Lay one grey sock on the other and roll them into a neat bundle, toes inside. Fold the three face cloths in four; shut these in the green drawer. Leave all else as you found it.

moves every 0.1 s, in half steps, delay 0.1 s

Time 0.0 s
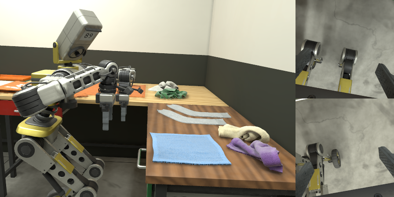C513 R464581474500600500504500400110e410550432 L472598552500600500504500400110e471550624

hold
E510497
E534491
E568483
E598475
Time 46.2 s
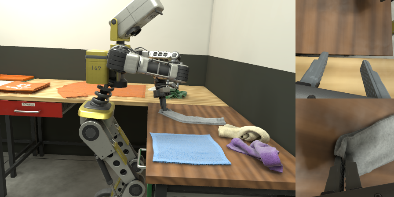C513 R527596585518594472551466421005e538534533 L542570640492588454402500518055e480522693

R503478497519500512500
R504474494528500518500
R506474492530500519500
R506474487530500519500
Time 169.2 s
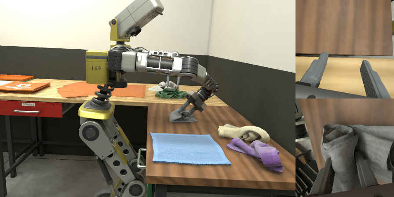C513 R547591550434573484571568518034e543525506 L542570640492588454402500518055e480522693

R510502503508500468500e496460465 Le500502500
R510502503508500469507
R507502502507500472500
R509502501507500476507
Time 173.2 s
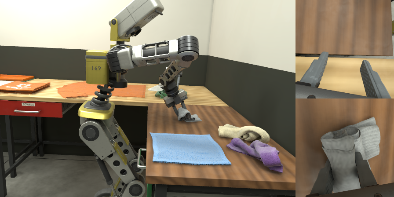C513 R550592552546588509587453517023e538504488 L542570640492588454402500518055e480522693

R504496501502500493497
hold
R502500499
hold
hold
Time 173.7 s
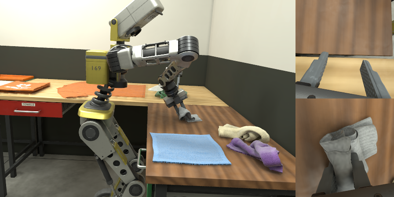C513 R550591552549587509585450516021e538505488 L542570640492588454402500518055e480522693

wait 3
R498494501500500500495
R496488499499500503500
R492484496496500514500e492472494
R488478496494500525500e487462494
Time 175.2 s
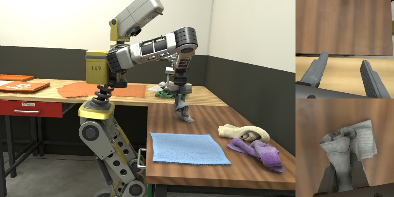C513 R544582551504600500598496519018e535497485 L542570640492588454402500518055e480522693

R494500500493500534500
R497504499493500534500e513522519
R500504500494500532500
R500506500494500532500
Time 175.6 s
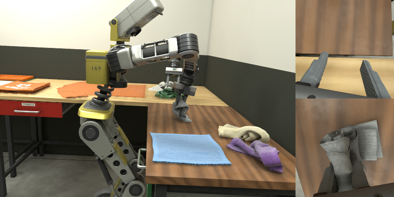C513 R543582550478597496596523518018e538502488 L542570640492588454402500518055e480522693

R503506501494500532500
R504508501492500532500
R509510501492500532500
R511512502495500534500
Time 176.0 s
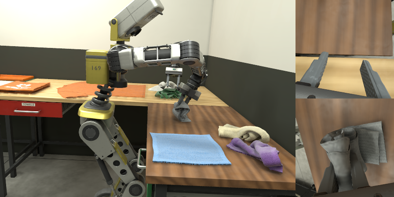C513 R543584551455589491587546517018e541509494 L542570640492588454402500518055e480522693

R513512502495500534500
R515512501492500532500
R516512503492500532500
R514512504494500530500
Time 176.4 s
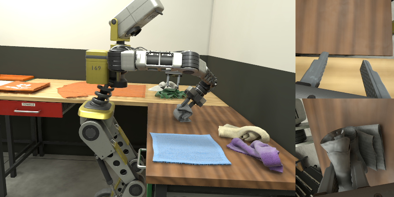C513 R546586551433574487572568514018e543520503 L542570640492588454402500518055e480522693

R510508503498500518500e500526542
hold
hold
hold
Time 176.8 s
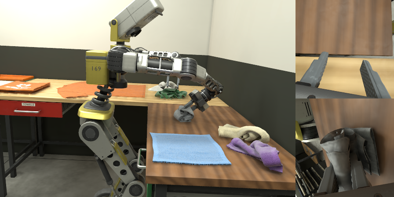C513 R548588552423563486561578512018e543526512 L542570640492588454402500518055e480522693

hold
hold
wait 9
R504502501
R511504500
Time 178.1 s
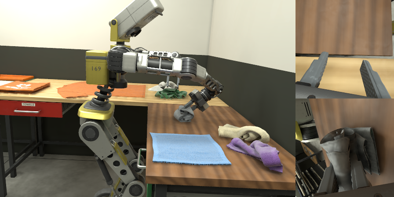C513 R549588552424563486562578512018e543526512 L542570640492588454402500518055e480522693

R513506502
R511506502499500498507
R511506502501500491500
R511506502504500482506
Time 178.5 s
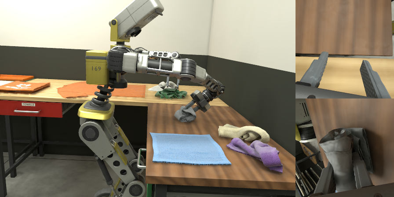C513 R551589552425564486563577512025e543528514 L542570640492588454402500518055e480522693

R509504501505500473500
R509502501505500471508
R511502502505500471500
R511504502506500470508e499466468
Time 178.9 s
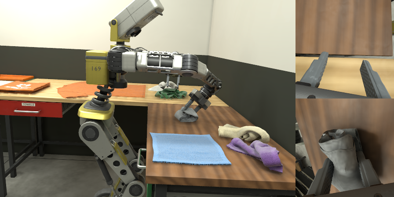C513 R553590552439578488577562515039e543522508 L542570640492588454402500518055e480522693

R511502502507500472500e496462470
R511502502506500475509e496470476
R511502502503502478500
R511500502503500480510
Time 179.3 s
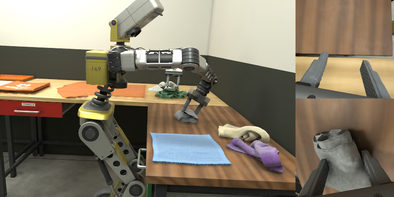C513 R556590553456590492588545517056e543515502 L542570640492588454402500518055e480522693

R511502502502500482500
R511502502504500486500
hold
R502500499501500497500
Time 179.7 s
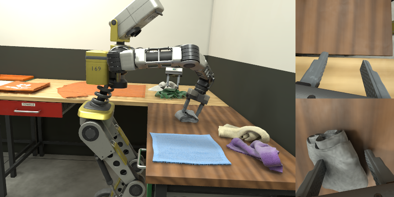C513 R558591553467594494593533518066e542512499 L542570640492588454402500518055e480522693

hold
hold
R504476499500500500504
R507452495499502498500
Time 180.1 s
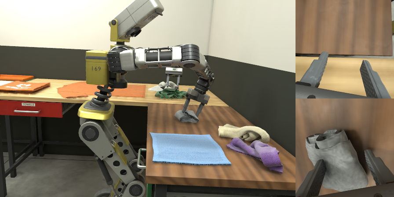C513 R558590553468594494593533518068e542512499 L542570640492588454402500518055e480522693

R506444492500506487500
R502446489503508478500e483446464
R497450484503510473500e476440457
R491452482503512471500
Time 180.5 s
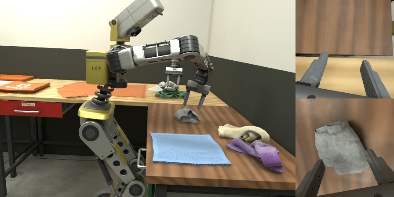C513 R559578551479598496597521514070e540503494 L542570640492588454402500518055e480522693

R491452482503512471500
R492454484503512473500
R494472489503508484500
hold
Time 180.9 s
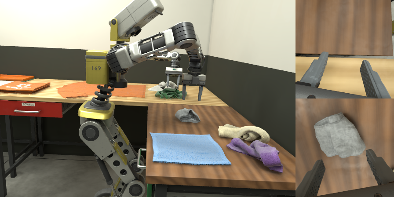C513 R557568548499600500600501505070e533492484 L542570640492588454402500518055e480522693

hold
hold
hold
B498500500
B492500500
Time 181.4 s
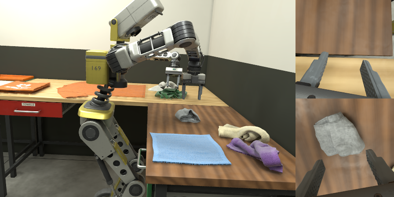C513 R557568547500600500600500505070e532491483 L542570640492588454402500518055e480522693

B482500500
B470500500
B459500500
B451500500
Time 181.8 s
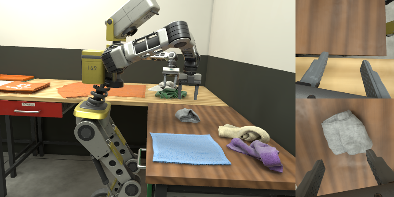C513 R550568547499600500600501505070e525491483 L535570639492588454402500518055e473522693

B444500500
B439500499
B436500499
B435500500
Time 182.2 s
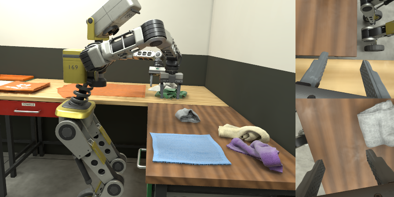C513 R526568546500600500600500505070e501491482 L511570638492588454402500518055e449522692

B436500500
B439500500
B445500500
B452500500
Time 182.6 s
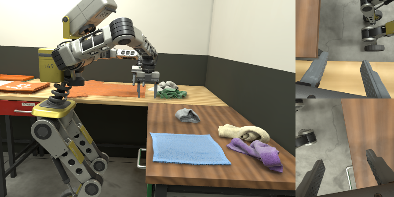C513 R497568545500600500600500505070e473491481 L483570637492588454402500518055e421522691

B460500500
B470500500
B481500500
B492500499
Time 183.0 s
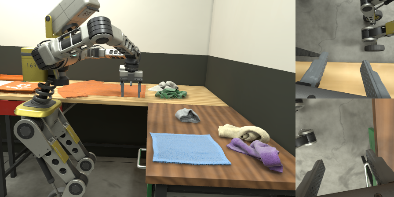C513 R479568544500600500600500505070e454491480 L464570636492588454402501518055e403522690

B499500497
B502500491
B503500484
B503500477
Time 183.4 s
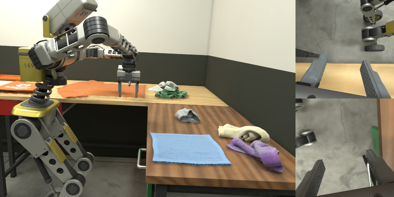C513 R477568543500600500600500503070e451491479 L464570635491588454402500519055e402522689

B503500470
R499500498 B504500464
B505500458
L502500499 B506500452
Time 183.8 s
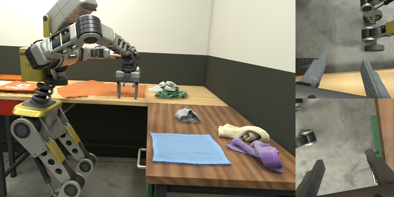C513 R477568534500600500600500495070e446491472 L472570627487588455404500528055e415522686

B506499446
L501500497 B507499441
B508500437
B509500433
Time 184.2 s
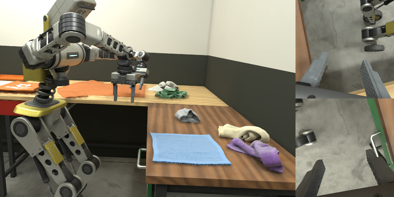C513 R474568517500600500598500479070e433491461 L484570610480588457410500543055e438522678

R500500500 B509499429
B509499425
B510499422
R500500500 B510499420
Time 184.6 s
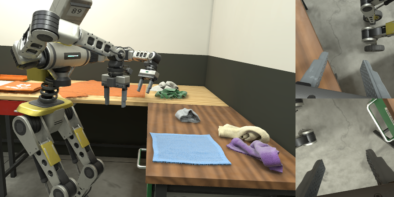C513 R466568496500600500591500458070e414491451 L496570584471588463421500562055e466522661

B510499419
B510500418
B511500417
B511499417
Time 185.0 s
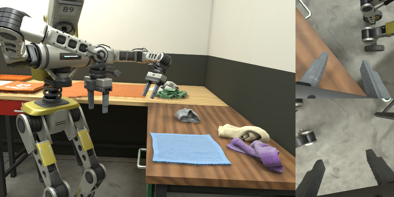C513 R451568475500600500577500437070e390491444 L502570553463588471439500579055e492522634

B510499418
B510499419
B510499421
B510499424
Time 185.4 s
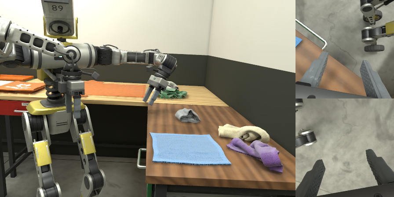C513 R432568458500600500559500419070e364491443 L501570521457588481461500592055e512522602

B509500426
B508500430
B508499434
B508499438
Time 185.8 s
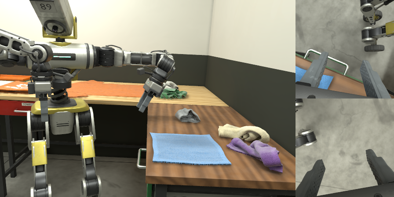C513 R411568447500600500539500408070e342491448 L493570493454588492483500599055e521522569

B508500443
B507500448
B506500454
B505500460
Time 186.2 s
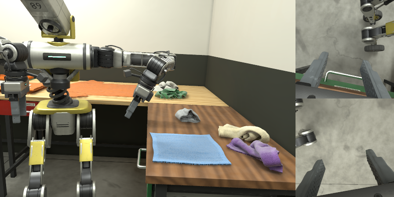C513 R393568442500600500522500402070e326491455 L482570472453588500501500600055e524522543

L500500502 B504500467
R502500500 L502500501 B503500473
B502500479
B502500486
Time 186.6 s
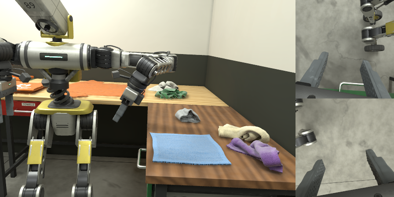C513 R382568440500600500512500401070e317491461 L474570462453588505511500599055e523522527

R502500501 L501500502 B501500493
B501500500
B503500507
B506500515
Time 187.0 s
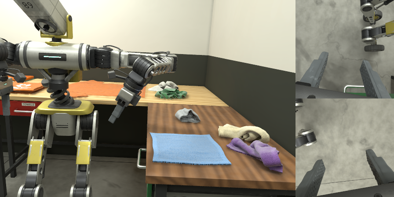C513 R380568440500600500509500400070e315491463 L472570459454588506514500599055e523522523

R499500498 B509500522
L502500499 B511500528
B514500534
R502500500 B517500540
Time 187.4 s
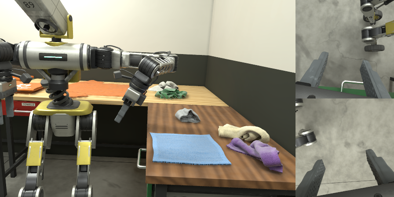C513 R387568436500600500515500401070e321491454 L477570461453588503508500600055e524522528

B520501546
B522501552
L502500502 B524501558
L500500502 B525502563
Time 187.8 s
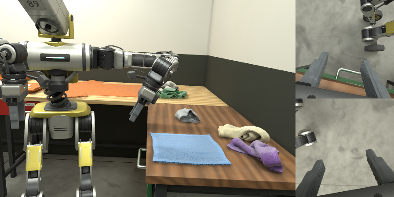C513 R404568428500600500529500404070e335491437 L489570465453588497494500600055e526522538

B527502567
R502500500 B529502571
B531502574
B532502577
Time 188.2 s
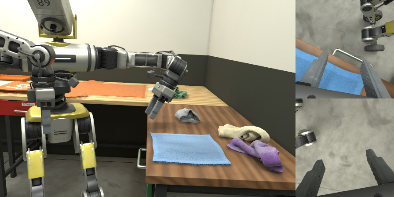C513 R429568421500600500548500412070e361491416 L506570475455588487473501596055e527522554

B533502579
B533503581
B534503582
B534503583
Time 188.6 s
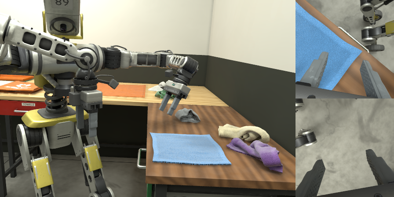C513 R461568419500600500568500426070e396492397 L522570490459588477451500587055e524522572

B534502583
B533502582
B533503581
B533503579
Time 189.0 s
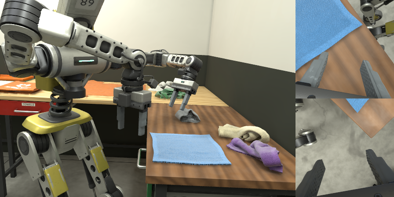C513 R494568426500600500584500446070e436492388 L535570510467588467430500572055e515522589

B532502576
B530502573
B529502570
B527502567
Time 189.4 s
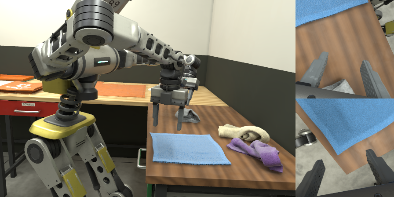C513 R522568439500600500594500467070e475492389 L542570530475588460416500554055e504522603

B525501562
B523501557
L500500500 B521501551
B519501546
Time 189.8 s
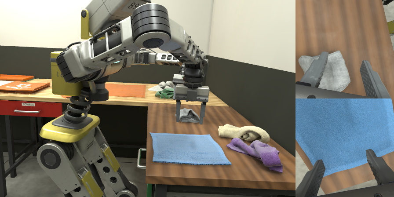C513 R542568455500600500599500486070e505492397 L544570548483588456407500536055e493522612

B517501540
B514500533
R499500498 B511500526
L499500498 B508500520
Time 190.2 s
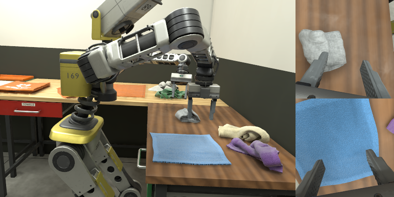C513 R553568467500600500600500498070e524491405 L544570560489588454403500524055e485522617

B505500514
L501500497
hold
hold
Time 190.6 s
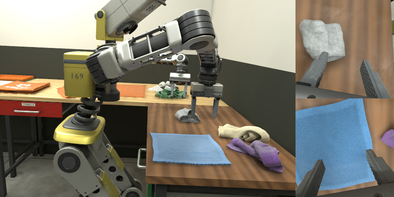C513 R556568471500600500600500503070e530492408 L543570564491588454402500520055e482522618

hold
hold
R500494500 L500494500
R500480500e500482500 L500480500e500482500
R500464500e500464500 L500464500e500464500
